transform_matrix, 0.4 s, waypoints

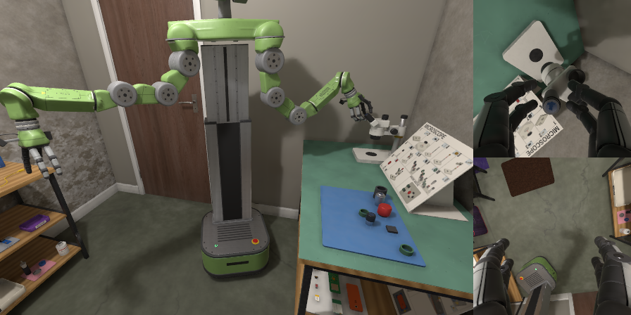R 432 -697 997, 15 2 -99, -58 -81 -10, 126, tips 18 -74 147, 18 74 147, -18 74 147, -18 -74 147. L 49 766 1022, 9 62 -78, -47 72 51, 46, tips 19 31 147, 18 -31 147, -18 -31 147, -18 31 147. Base. Camera 1193 -79 1348, -90 9 -42, 11 99 -3
right matrix: 0.803 -0.578 0.146 0.432 -0.587 -0.809 0.023 -0.697 0.105 -0.105 -0.989 0.997; gripper: 0.126; thumb: 0.018 -0.074 0.147; index: 0.018 0.074 0.147; middle: -0.018 0.074 0.147; ring: -0.018 -0.074 0.147
left matrix: -0.877 -0.473 0.092 0.049 -0.321 0.716 0.620 0.766 -0.359 0.514 -0.779 1.022; gripper: 0.046; thumb: 0.019 0.031 0.147; index: 0.018 -0.031 0.147; middle: -0.018 -0.031 0.147; ring: -0.018 0.031 0.147
base: 0.000 0.000 0.000

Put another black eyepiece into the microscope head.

right matrix: 0.803 -0.578 0.146 0.431 -0.587 -0.809 0.024 -0.697 0.105 -0.105 -0.989 0.997
left matrix: -0.900 -0.424 0.099 0.079 -0.280 0.738 0.615 0.729 -0.334 0.526 -0.783 1.049; gripper: 0.045
